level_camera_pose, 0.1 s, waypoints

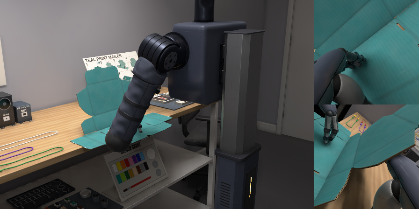R -159 494 1714, -27 92 -28, -64 -39 -66, 96, tips 15 -36 106, 21 130 107, 4 130 108, -13 131 104, -31 125 83. L -122 540 1479, 2 100 -2, 75 -3 -66, 96, tips 15 12 123, 21 -106 124, 4 -105 125, -13 -107 122, -28 -103 103. Base. Camera 1418, 0 28 96, 100 1 0
R460623678473592472436461434096t500500500i500500500m500500500r500500500l500500500 L470635620502600498575497434096t500500500i500500500m500500500r500500500l500500500 B500500500

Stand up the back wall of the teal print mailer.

R464622674476594475436465432096t500501501m500499501r500500501l500500501 L470638620504600496575494434096m501495501r500499500l500499499 B500500501
